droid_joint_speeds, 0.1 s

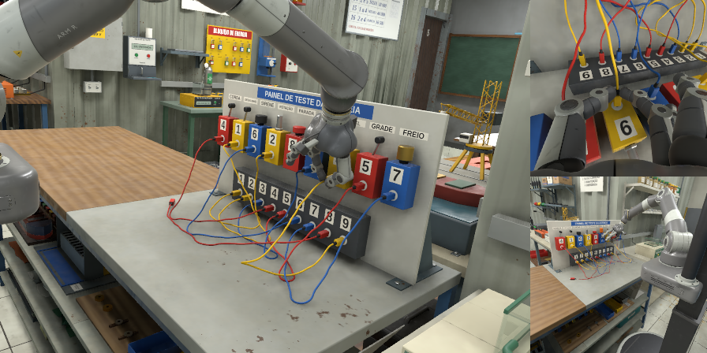R joints 49 50 38 77 -15 56 -127, 746 -198 210, 37 33 -87, -2 94 35, 4, tips 0 -16 174, 30 96 176, 0 11 176, -30 99 175. Torso joints 838. Base. Camera -18 -828 467, 65 71 -27, 75 -65 9

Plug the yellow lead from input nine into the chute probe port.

[-0.05, 0.04, -0.02, -0.10, -0.03, 0.05, 0.01, 1.00, 0.000, 0.000, 0.000, 0.000, 0.000, 0.000, 0.000, 0.000, 0.000, 0.000, 0.000, 0.000, 0.000, 0.000, 0.000, 0.00]
